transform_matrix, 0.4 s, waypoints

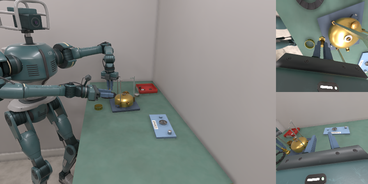R 561 98 203, 58 79 -21, 81 -59 0, 40. L 394 295 130, 0 0 -100, 96 28 0, 10. Base. Camera 1149 -593 590, -47 79 -38, 85 52 4
right matrix: 0.121 0.806 0.579 0.561 0.165 -0.591 0.789 0.098 0.979 0.000 -0.205 0.203; gripper: 0.040
left matrix: -0.282 0.959 -0.001 0.394 0.959 0.282 -0.003 0.295 -0.003 -0.002 -1.000 0.130; gripper: 0.010
base: 0.000 0.000 0.000

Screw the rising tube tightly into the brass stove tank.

right matrix: 0.124 0.807 0.577 0.561 0.168 -0.590 0.790 0.097 0.978 -0.001 -0.209 0.202
left matrix: -0.633 0.774 0.002 0.462 0.774 0.633 0.001 0.335 -0.001 0.002 -1.000 0.176; gripper: 0.000
